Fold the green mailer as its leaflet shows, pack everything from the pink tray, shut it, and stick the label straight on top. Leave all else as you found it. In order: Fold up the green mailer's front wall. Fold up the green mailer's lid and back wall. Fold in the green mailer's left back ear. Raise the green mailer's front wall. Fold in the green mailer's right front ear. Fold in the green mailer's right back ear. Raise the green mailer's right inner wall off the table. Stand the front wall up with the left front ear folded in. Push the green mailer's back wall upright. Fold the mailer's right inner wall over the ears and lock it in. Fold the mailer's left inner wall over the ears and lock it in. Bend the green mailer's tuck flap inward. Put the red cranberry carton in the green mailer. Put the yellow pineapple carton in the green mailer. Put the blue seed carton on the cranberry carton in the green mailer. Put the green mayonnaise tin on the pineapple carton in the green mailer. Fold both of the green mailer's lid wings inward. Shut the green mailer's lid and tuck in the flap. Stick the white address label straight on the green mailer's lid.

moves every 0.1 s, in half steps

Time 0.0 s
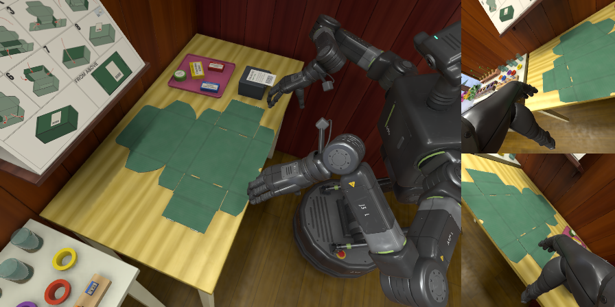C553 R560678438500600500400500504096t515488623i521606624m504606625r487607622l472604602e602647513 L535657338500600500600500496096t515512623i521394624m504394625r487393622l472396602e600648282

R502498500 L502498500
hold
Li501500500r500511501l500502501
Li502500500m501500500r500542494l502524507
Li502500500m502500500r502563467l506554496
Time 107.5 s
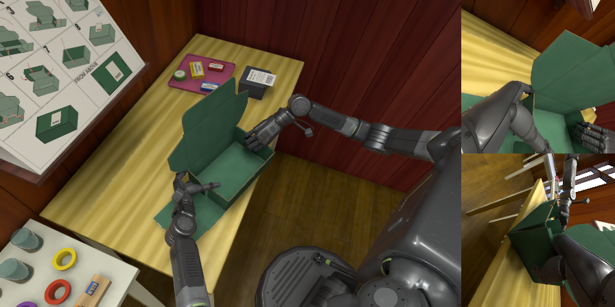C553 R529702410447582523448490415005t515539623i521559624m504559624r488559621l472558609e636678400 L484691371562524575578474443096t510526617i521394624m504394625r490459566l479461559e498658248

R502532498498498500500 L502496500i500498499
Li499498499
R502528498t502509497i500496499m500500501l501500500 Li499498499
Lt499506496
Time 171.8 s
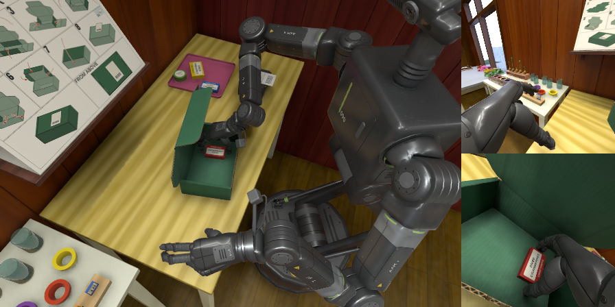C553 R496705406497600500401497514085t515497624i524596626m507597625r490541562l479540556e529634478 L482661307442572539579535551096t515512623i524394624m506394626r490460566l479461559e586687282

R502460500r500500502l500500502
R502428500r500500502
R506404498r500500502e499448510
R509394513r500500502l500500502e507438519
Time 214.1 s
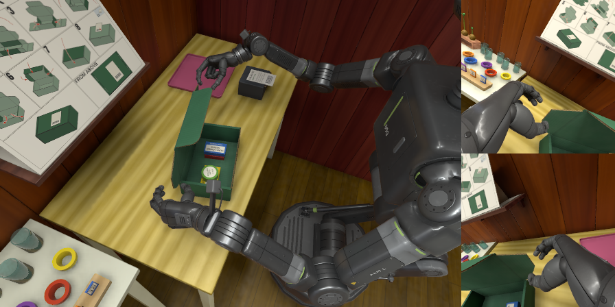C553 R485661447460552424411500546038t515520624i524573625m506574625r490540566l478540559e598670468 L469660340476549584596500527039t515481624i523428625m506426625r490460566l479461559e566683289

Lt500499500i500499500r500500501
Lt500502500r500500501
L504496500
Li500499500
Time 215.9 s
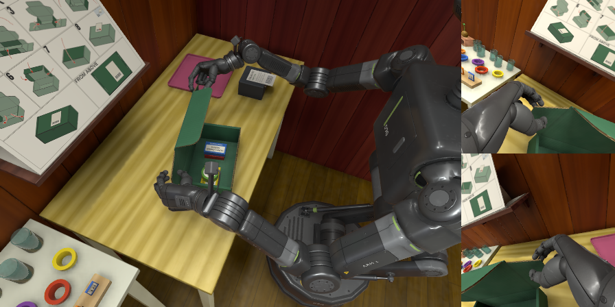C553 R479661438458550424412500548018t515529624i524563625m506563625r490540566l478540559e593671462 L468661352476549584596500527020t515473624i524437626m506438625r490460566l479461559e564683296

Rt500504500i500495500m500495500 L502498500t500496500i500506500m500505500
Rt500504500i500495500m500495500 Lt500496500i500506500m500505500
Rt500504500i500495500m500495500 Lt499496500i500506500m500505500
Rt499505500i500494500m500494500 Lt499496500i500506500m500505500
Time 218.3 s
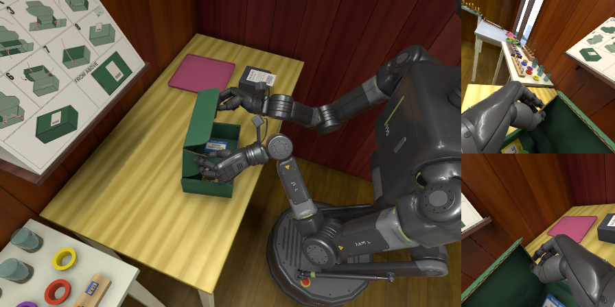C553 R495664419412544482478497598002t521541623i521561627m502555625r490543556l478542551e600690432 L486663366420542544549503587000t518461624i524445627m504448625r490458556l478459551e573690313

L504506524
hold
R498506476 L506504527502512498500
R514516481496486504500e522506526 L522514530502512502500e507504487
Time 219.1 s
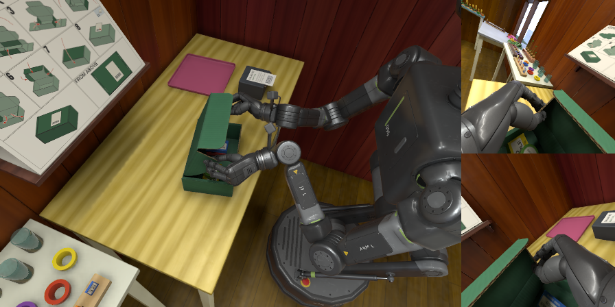C553 R502669419408535482479492597001t517542623i520561627m502556626r490543556l478542551e610693439 L494669366416534543548506588002t518462624i526445627m510446626r490457556l478459551e579693308

R529564484497486508500e572522504 L535564511502514506500
R524560500498482504500e566508527 L522560496498518504500
R517550517500478500500e556494553 L509552483496522500500
R507534515500482496500 L501536486496520496500t503471486i493520491m496515491
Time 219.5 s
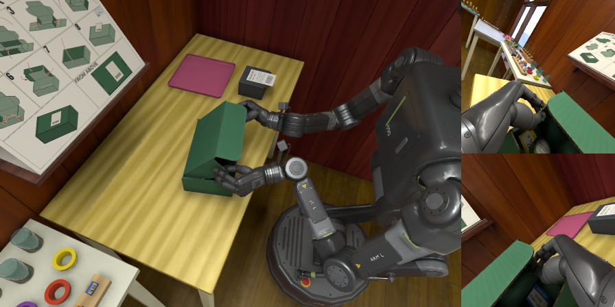C553 R508677420407528478475490596000t514542622i520559627m502555625r490543556l478542551e624695443 L500677364416527547551510586001t516462624i526446627m509448626r490457556l478459551e587695298

R500520506498488496500
Rt506527487i500481493 L496516502i495517492m498513492
hold
hold
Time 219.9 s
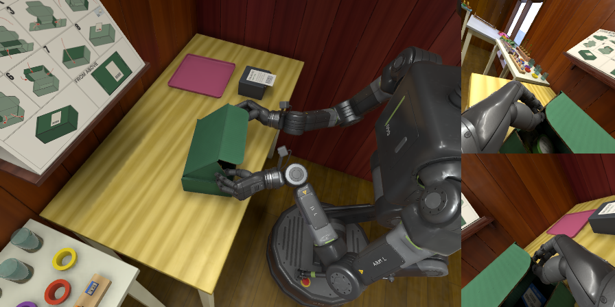C553 R509680423408528474470490595000t514540623i524557626m503553625r490543556l478542551e626695446 L500679363419527551555511583000t513463624i518447626m503450624r490457556l478459551e587695295

R495504492t503518493i498489496m502491496 Li501518492
Rt500503499i499498500m500499500
Rt499500500i499501500m499501500
Rt499499500i499501500m499502500 Lt499470486i493517493m502509495
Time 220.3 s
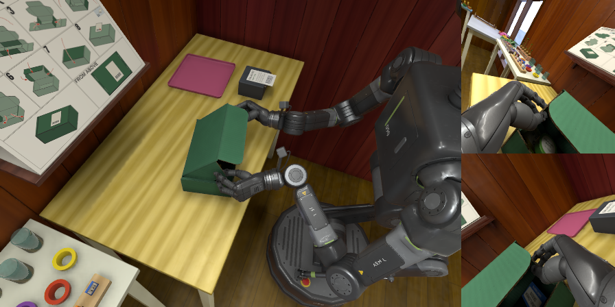C553 R509680422408528473469490595003t515538624i524558627m503554625r490543556l478542551e626695446 L500680363419529551555510583000t520463624i528448626m503452623r490457556l478459551e588695295

Rt499499499i499502499m499503500
Rt499499499i499502499m499503500 Lt495470485
Rt499493500i500508500m500508500r500498502l500499502 Lm499509496
Rt500486501i500513499m501513500r500499504l500499503
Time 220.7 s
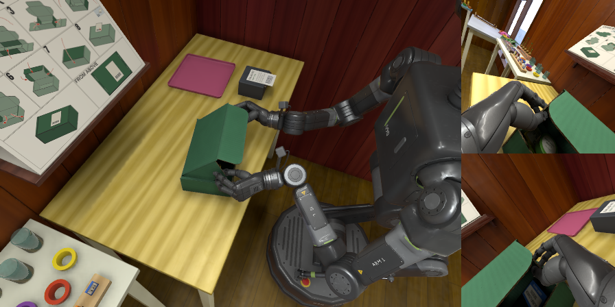C553 R508680422408529472468490594010t514535623i523563626m502558625r490543556l478541551e626695446 L499681363419530551556510583000t521463624i529448626m507450624r490457556l478459551e587695295

Rt501482501i499515498m501517500r500497504l501497504 Lm498508496
Rt501486500i499518497m503515500r500499505l501499505
Ri500509499m503509500r500500504
Rt500496500i501501501r500500504l500500503
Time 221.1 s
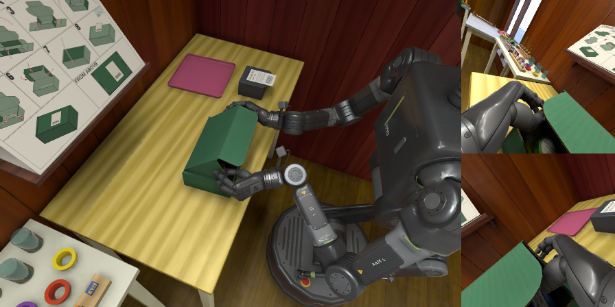C553 R508681422409530472468490594047t515518624i522582624m505577625r490541562l479539557e625695446 L500680363420530552557509582000t519463624i528449626m506451624r490457556l478459551e587695295

Ri501496502m501501500
Rm501500500r500500502l500500502 Lt495470486i491516493
Rr500500502
hold
R500498502 Lt495470485m499506497
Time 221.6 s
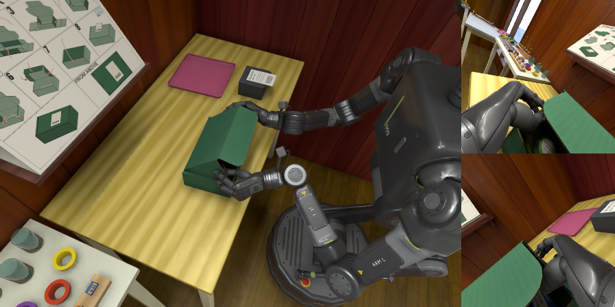C553 R508681422409530472468490594047t515516624i523578626m506578625r490541566l478539559e625695446 L500681363420530552557509582000t519463624i528449626m506451624r490457556l478459551e587695295

hold
R500498502
R500498502 Lt495470485i491517492
R504496502
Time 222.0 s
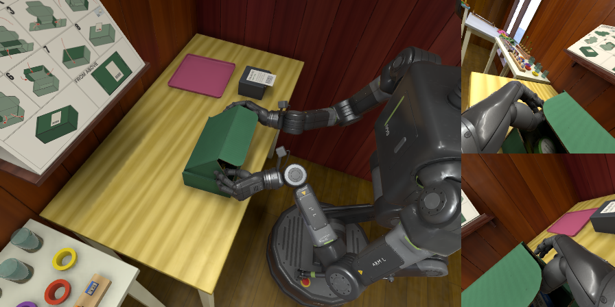C553 R508681422409530472468491594047t515516624i523578626m506578625r490540566l478539560e625694446 L500680364420530552557509582000t518463624i527449626m505451624r490457556l478459551e587695295

R508496501
R516496501
R530496500
R542496501
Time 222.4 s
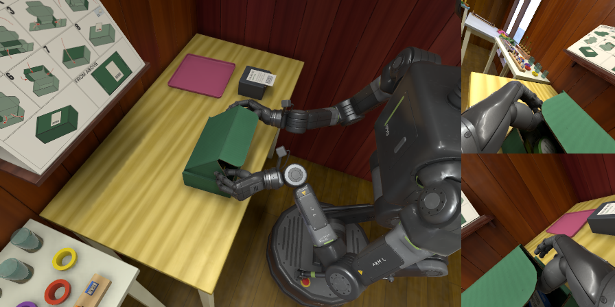C553 R512680423409530472468490594047t515516624i523578626m506578625r490540566l478539560e629695447 L500680364420530552557509582000t517462624i524448626m505451624r490457556l478459551e587695294

R546496504e539498515 Lt495470485m500507496
R545494512e540492523
R546490526e544486534
R541480537504498496500e536476549
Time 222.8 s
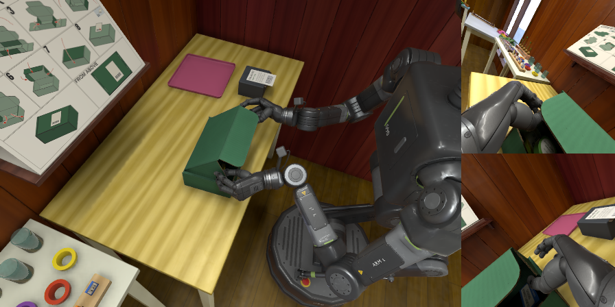C553 R522679425409530472468491594047t515516624i523578626m506578625r490540566l478539560e637693452 L500680364420529552557509582000t516462624i524448626m505451624r490457556l478459551e587695294

R529460538513490487500e510460573
R515442533522482480500e483446589
R510436527526480476500e471436590
R507438519528480476500e462432581
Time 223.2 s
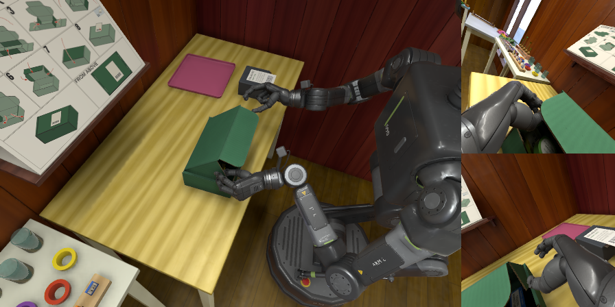C553 R527669433416544468457483589047t515516624i523578626m506578625r490540566l478539560e636683468 L500680364420530552557509582000t516462624i524448626m505451624r490457556l478459551e587695294

R500442506526480476500 Lt494470485
R493444491526480474500
R482446473526480474500
R475450460526480476500
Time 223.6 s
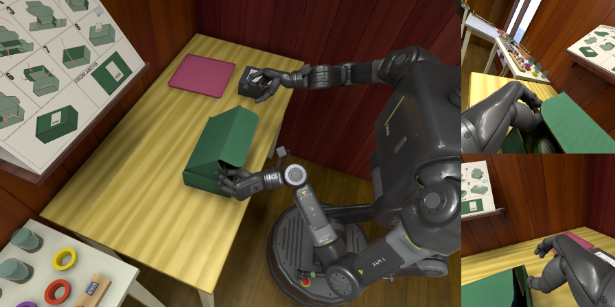C553 R526659432430564468442476578047t515516624i523578626m506578625r490540566l478539560e622672477 L500680364420530552557509582000t516462624i524448626m505451624r490457556l478459551e587695294

R472450454526480476500
R472454452526480476500
R470458449526478476500
R470468445526478476500e400450472
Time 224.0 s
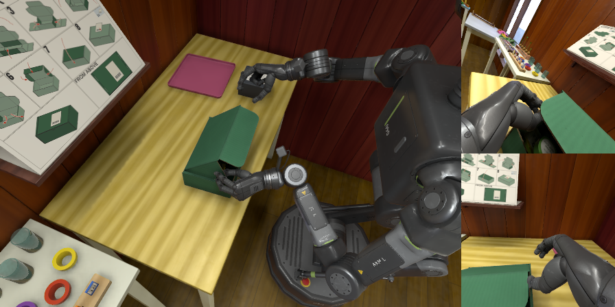C553 R521650422447580472427474563047t515516624i523578626m506578625r490540566l478539560e600665474 L500680364420530552557509582000t516462624i524448626m505451624r490457556l478459551e587695294

R470482443526480476500
R469496439526480476500
R469506437526480476500
R469510437526480476500
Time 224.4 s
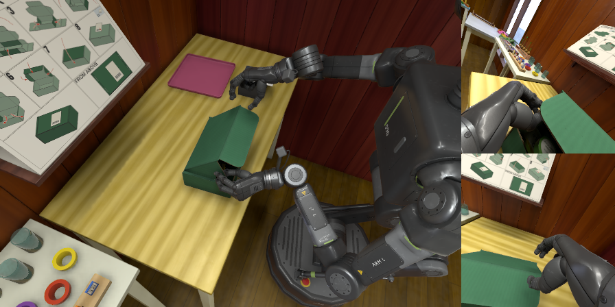C553 R516649410466592482415477547047t515516624i523578626m506578625r490540566l478539560e582656465 L500680364420530552557509582000t516462624i524448626m505451624r490457556l478459551e587695294

R471512436526480476500
R469512435526480478500
R469514435526480478500
R471514436526480478500
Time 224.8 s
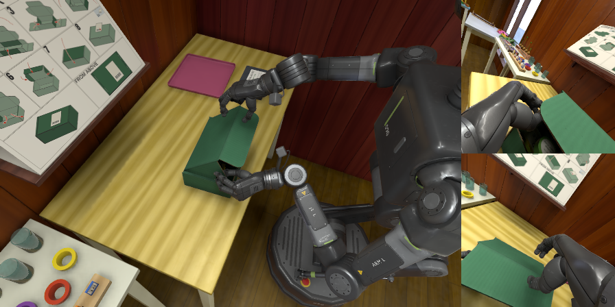C553 R510652398484599497406485530047t515516624i523578626m506578625r490540566l478539560e570649453 L500680363420530552557509582000t516462624i524448626m505451624r490457556l478459551e587695294

R471514436526480476500e454446444
R474518442524482480500e461438457
R479532460517488485500e476452476
R490540479509492491500e491478491
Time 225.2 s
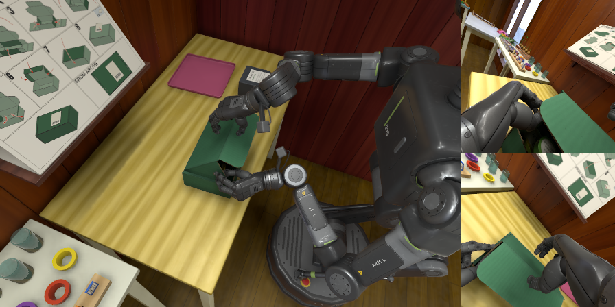C553 R506656387497599512402495517047t515516624i523578626m506578625r490540566l478539560e562639443 L500680363420530552557509582000t516462624i524448626m505451624r490457556l478459551e587695294

R494524494
R500506500500498500500
hold
R502498500
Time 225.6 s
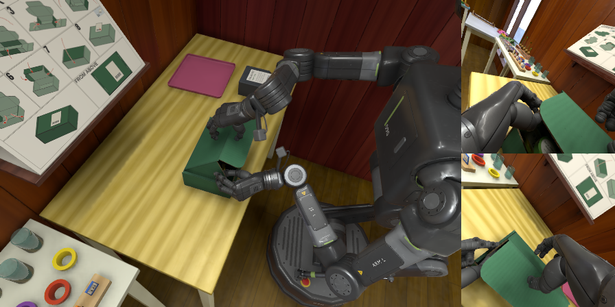C553 R504661386499599514401497515047t515516624i523578626m506578625r490540566l478539560e562638443 L500681363420530552557509582000t516462624i524448626m505451624r490457556l478459551e588695294

hold
hold
R502496500
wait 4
B500502498
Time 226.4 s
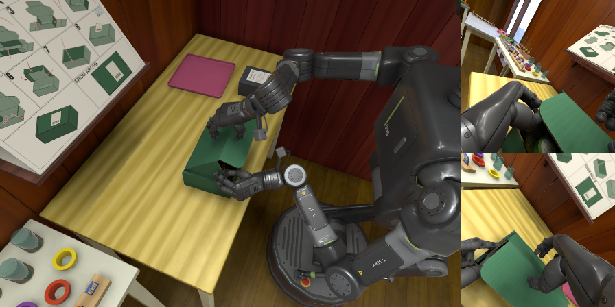C553 R504660386499599514401497515047t515516624i523578626m506578625r490540566l478539560e562638443 L500681363420530552557509582000t516462624i524448626m505451624r490457556l478459551e588695294

R498498500500498500500 L500502500498498500500 B499504495
R496498498500496500500 L500502498 B498507491
R496498496500494500500 L498502496500496500500 B497509488
R496498496500494500500 L498500496500494500500 B496511485
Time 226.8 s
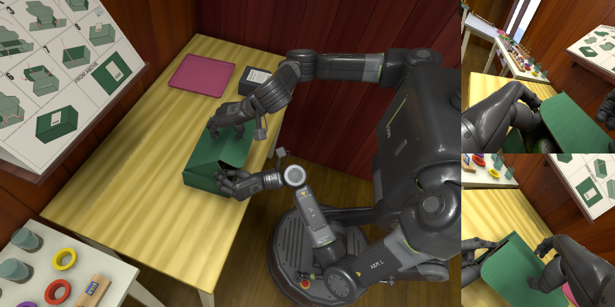C553 R504660386499599514401497514047t515516624i523578626m506578625r490540566l478539560e564638442 L499681363420529552557509582000t515462624i524448626m505451624r490457556l478459551e586695294

R494498496500494500500 L498500496500494500500 B496513483
R492498495500494500500 L498500496498494500500 B496514482
R490498495500492500500 L498500494498492498500 B496515481
R491498493500492500500 L498500494500492498500 B496515480
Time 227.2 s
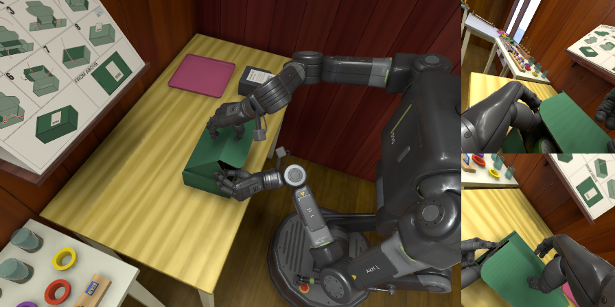C553 R504660386500599514401498514047t515516624i523578626m506578625r490540566l478539560e569637439 L499681363420530552557509582000t515462624i524448626m505451624r490457556l478459551e584696293

R494498496500492500500 L498502494500492500500 B496515480
R494498496500492502500 L498502494498492500500 B496515481
R492498497500492502500 L498500496498492500500 B495514482
R492498497500492500500 L498500496500494500500 B496513483
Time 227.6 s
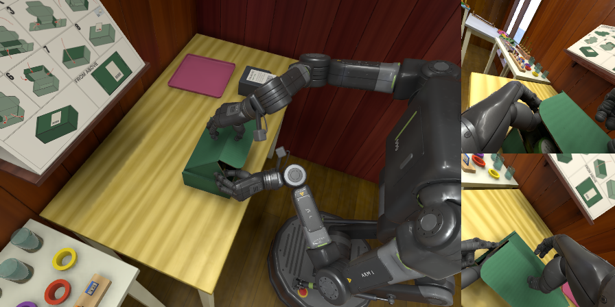C553 R504660385499599514401497514047t515516624i523578626m506578625r490540566l478539560e573637436 L499681363420530552557509582000t515462624i524448626m505451624r490457556l478459551e581696292

R494498496500494500500 L498500496500494500500 B497511485
R498498498500496500500 L500500496 B497509488
R498500498500496500500 L500500498498496500500 B498507491
R500498500 B499505494
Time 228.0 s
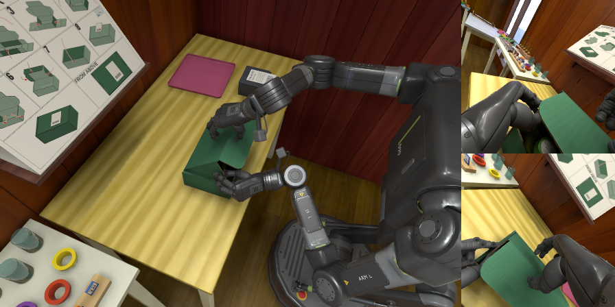C553 R504660385499599514401497514047t515516624i523578626m506578625r490540566l478539560e576637434 L499681363420529552557510582000t515462624i524448626m505451624r490457556l478459551e579696291

L502500500
hold
hold
R510500499500510500500 L502498500500500500500t495474488i496516493m500506497
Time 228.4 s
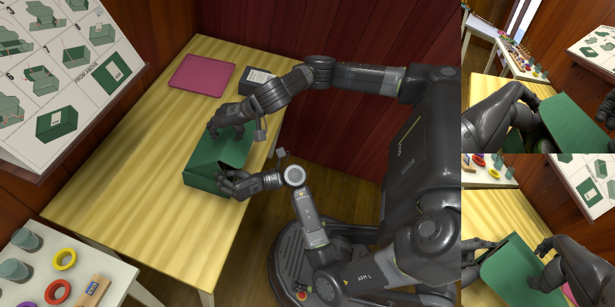C553 R504660385500599514401497515047t515516624i523578626m506578625r490540566l478539560e577637434 L499681363420529552557510582000t515462624i524448626m505451624r490457556l478459551e578696291

R516502495500522502500 Lt497489496i498507498m500502499
R521504492500526502500e493494489 Lt500501500i501500500m500500499
R521504494500524502500e492482495 L500498498i502499500m500499500
R514502497500516500500e496482500 Lt500501500i501498500m500498500
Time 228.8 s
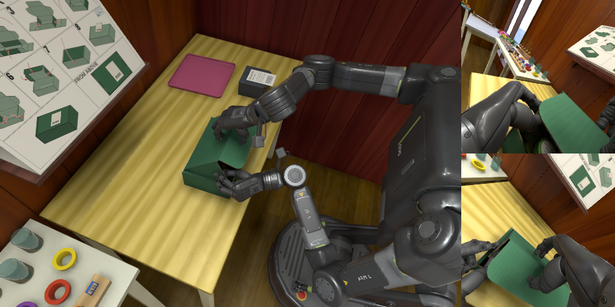C553 R508662384501599514405496531047t515516624i523578626m506578625r490540566l478539560e575636432 L499680363420529552556510582001t516465624i523449626m505450624r490457556l478459551e579696291

Lt499501499i501495501m500497500
L502496498t499503499i500493500m500495500
Lt499509500i502483499m500488501r500500503l501502503
L506496494t499515500i500481498m501483501r500501504l500502505
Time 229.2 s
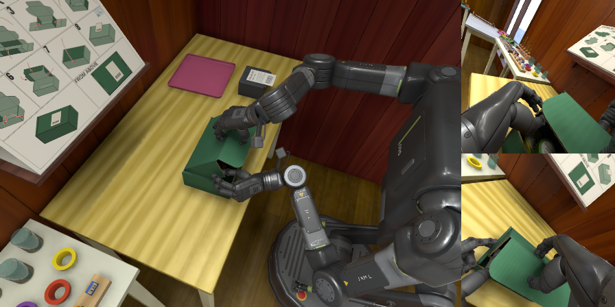C553 R508662384501599514406497533047t515515624i523578626m506578625r490540566l478539560e575635432 L499680362420530552557510582012t515469624i523442626m505443624r490457557l479459552e579696290

L513494493t500516500m501482501r500503507l500501504
Rt501500500 L525494486t500517500i499484500m501482500r500501504l500500502
L536494481t500517500i500483500m500482500r500500503l500500502
L540494475t500516500i500483500m500483500r500500502
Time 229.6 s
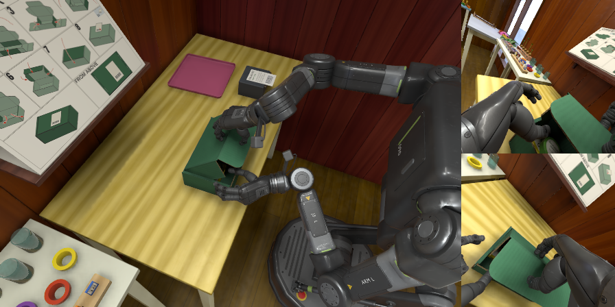C553 R508662384501599514406497533047t515515624i523578626m506578625r490540566l478539560e575635432 L505680359420530552557509582063t515493624i523415625m506416625r490458563l478461556e581697288

L539494469t500509500r500500502l501500502e521504468
L534490456t500502500e516500455
L522486446500502500500r500501501l500500502
L504496446498516500500r500501501l500500502
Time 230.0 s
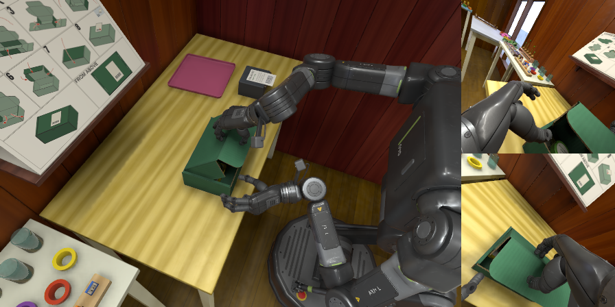C553 R508662384501599514406497533047t515515624i523578626m506578625r490540566l478539560e575635432 L510678351420530552557510582075t515498624i523408625m506408625r490459565l479461558e585697279

Ri501499499 L490508451498530498500r500501501
L483514457496536498500
L481514460496538498500e474436378
L480512470496540498500e467426389
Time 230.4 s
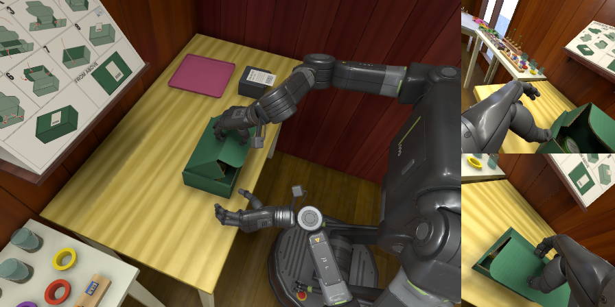C553 R508662384501599514406497533047t515515624i524578625m506578625r490540566l478539560e575635432 L508681343435532569575510566075t515498624i523408625m506408625r490460566l478461560e582688255

L475512480496540496500e465424407
L471514492496538496500e463430431
Ri500499501 L466512501496538498500
L463512511496540498500
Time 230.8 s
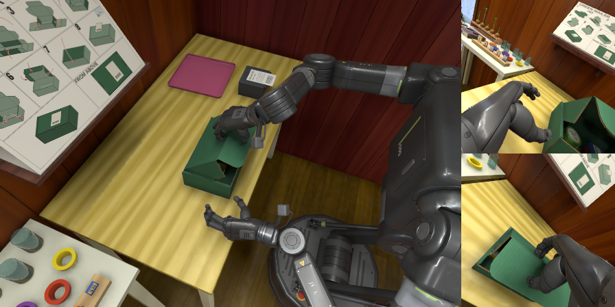C553 R508662384501599514406497533047t515515624i524578625m506578625r490540566l478539560e575635432 L501684341461536585592510538075t515498624i523408625m506408625r490460566l478461560e575674240

Rt499500500 L460510519496540498500
Ri499499500 L458510523496538498500
L458512525494538498500
L460512525494538496500
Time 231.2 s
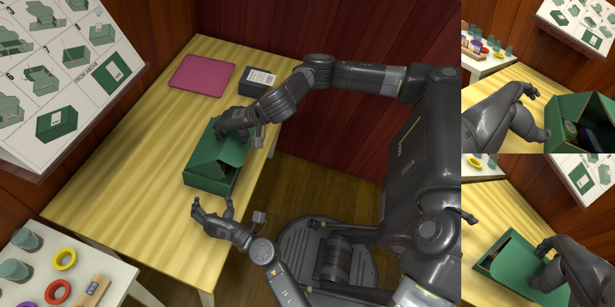C553 R508662384501599514406497533047t515515624i523578626m506578625r490540566l478539560e575635432 L494688346486539591599508512075t515498624i523408625m506408625r490460566l478461560e565664238

L460510525496540498500
L460510525496540498500
Rt501501500 L460512525496540498500
L456510525494538498500
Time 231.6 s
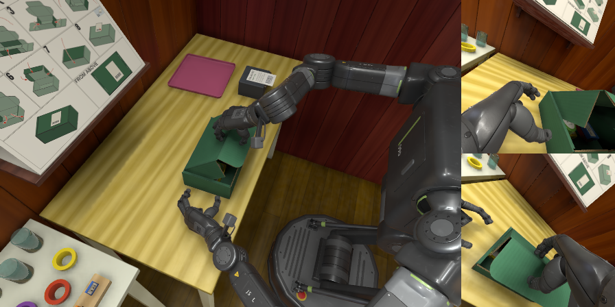C553 R508662384501599514406497533047t515515624i523578626m506578625r490540566l478539560e575635432 L486690351513540590598506483075t515498624i523408625m506408625r490460566l478461560e549652242

L458510525494538498500
Ri500500499 L460510527494538498500e434460571
L462512527494540498500
L462512527494540498500
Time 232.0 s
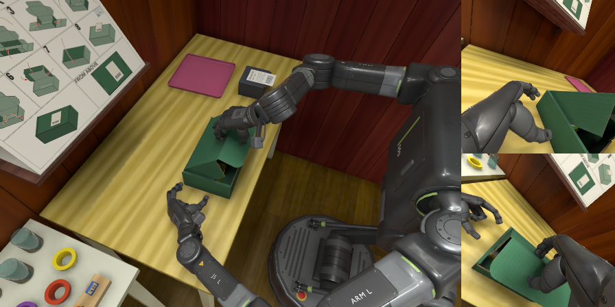C553 R508662384501599514406497533047t515516624i523578625m506578625r490540566l478539560e575635432 L479693355535543583592503460075t515498624i523408625m506408625r490460566l478461560e535643256

L462508529496538498500
Ri501500500 L473510538496534498500
R504498502502500502500i501500501 L488508547496528498500
R504504500505500514500 L506502551498516500500
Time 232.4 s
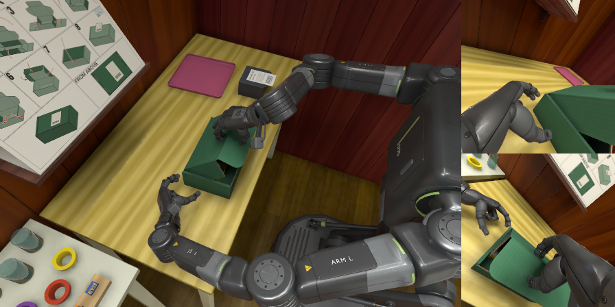C553 R508662384500599515406495533047t516516624i524578625m506578625r490540566l478539560e575635432 L473696363557543570578500437075t515498624i523408625m506408625r490460566l478461560e528645280

R504514500510500529500 L520498548
R502524500513500537500t499500500 L522498528
R500528500513500537500i499500500 L515498509
R496538504510500529500 L510498499
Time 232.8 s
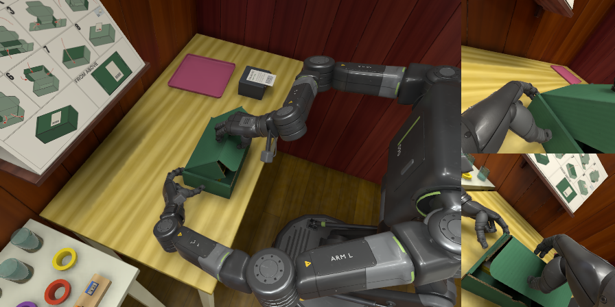C553 R507666384476594523410470531047t514515624i524578626m506578625r490540566l478539560e578639435 L477696368557544570577500437075t515498624i523408625m506408625r490460566l478461560e528645282

R494544506508500523500 L510498499
R498548504508500523500 L510498499
R506546500508500523500t501501501e512526503 L510498499
R510530501505500516500t501502501 L512498499i500503501
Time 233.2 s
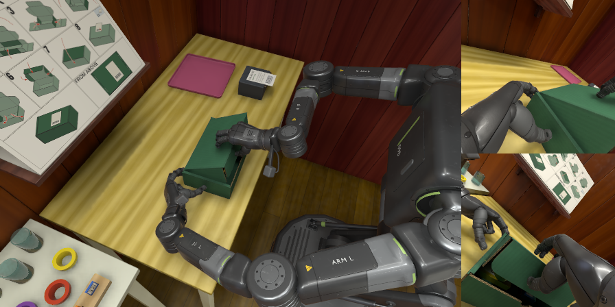C553 R507675384463589528415456529049t514513625i523578626m506578625r490540566l478539560e580645436 L478696368556544570578500437077t515498624i523405625m506407625r490460566l478461560e528644280

R506512502 L512498497
Rt502504500 L510498499i501505501m501502500
Rt502504500 Li501506501
Li501507501m501503500
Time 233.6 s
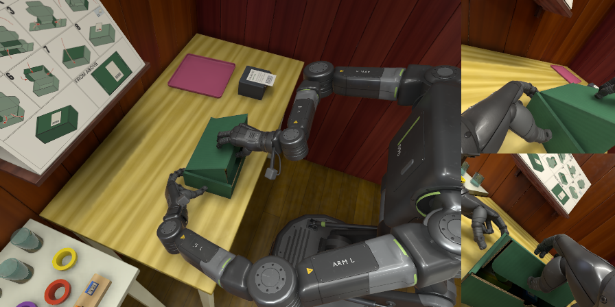C553 R507676385462588528416454529049t514514625i523578626m506578625r490540566l478539560e581646436 L478696367556544570578500437078t515498624i524405625m507406625r490460566l478461560e528644278

Rt503504500 Li500507501
R500500502t503505500 L508498503i500508501m500503500
R506508500502500506500 Lt500493500i500502500m499500500
R516524497505498512500 L506498504t500488500i500501500
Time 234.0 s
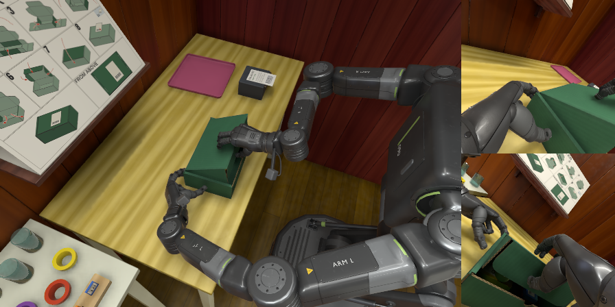C553 R508677384459587528417452529047t514516625i523578626m506578625r490540566l478539560e581647436 L478696367556544570578500437073t515494624i524405625m506407625r490460566l478461560e528644278

R522532496t504504499 L504498506t500492500m500501500
R518526497498498496500 L499498508t501496500i500505501m500505500r500500499l500500499
R508514499493500481500 L491498509t501488499i499511501m500510499r500500497l500500497
R502506500490500469500 L479498512500500500500t502476497i499516501m500515499l501500497
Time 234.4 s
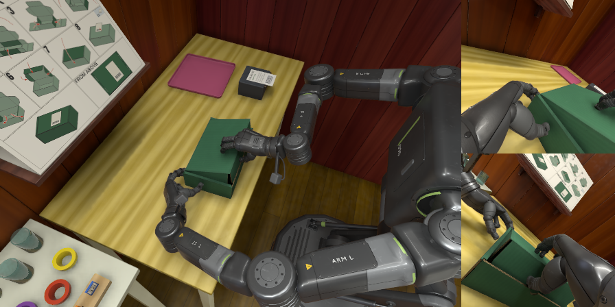C553 R511681384464589527414457528050t516515624i524580626m506580625r490540566l478539560e583649436 L477696368557544570578500437054t515482624i523412626m506414625r490460564l478461558e528645281

R500506502487500463500t501504500i500499500m500499500e490484495 L473498508500498500500t502476496i499514500m500512498r500500497l501499497
R500506500485500461500t498506500i500497500m500497500r500500499l501500499 L472496494t502475493i499518497m500516497r500500497l501499498
R502510500485500461500t499506499m500496499r500500497l501500497 L476484470496496506500t502486496i500515497m500513498l501500498
R502512500487500461500t499506499i500496499m500496499 L485462439491494513500t499520504i501498500m500497502r500500502l500500503
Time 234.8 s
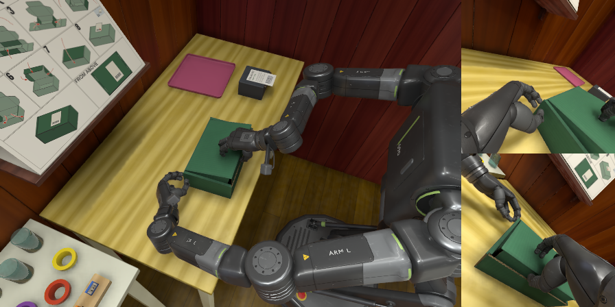C553 R511683383490598518406485531043t516519624i524580626m506576625r490540564l479539558e581647435 L471694365554547570579501439012t517458619i523431624m506432622r490460561l479460555e527645286

R502516502487500461500t500504500r500500497l500500497 L490442419486490521500t498527506i501491501m500491503r500501503
R502520500489500467500t499501500i500497500r500500497 L497450434489492517500i501491501r500501503
R504498500503500508500l500501499 L504512520504504494500r500500502l500500501
Rt500501500i501495501r499501499 L504534548l500501501
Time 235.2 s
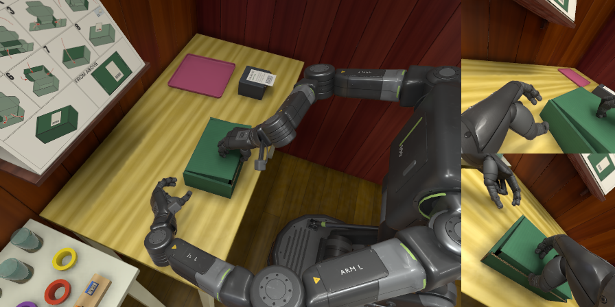C553 R512683382495599516406490532041t515520624i523579625m506575624r490540561l479540555e580646434 L471691360552550570580502439047t515484624i524422625m506423625r490461565l479460559e527638273

Rt500499500m500501500 Lr500499501
R502500504t500502500i500498500m500499501 Li500501500r500499501
hold
R504502498500500498500t500502500m500499500 L504494494500498502500
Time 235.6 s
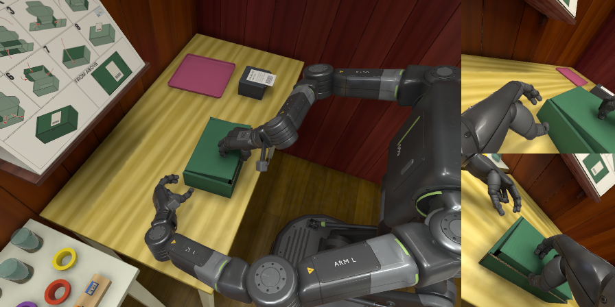C553 R511683383495599516406490532040t515521624i523578625m506574625r490541561l479540555e580647434 L470692361552549570580502439047t515485624i524422625m506423625r490460566l479461559e527641278

R506508498499500492500r500500501l500499501 L503486488498498504500
R506516498495500482500r500500502 L502476472493496508500
R504526500492500471500t500497500i500499500m500503500l500499502 L502460454491494513500
R504536500491498465500t500495500m500504500r500500502 L499450438489492517500
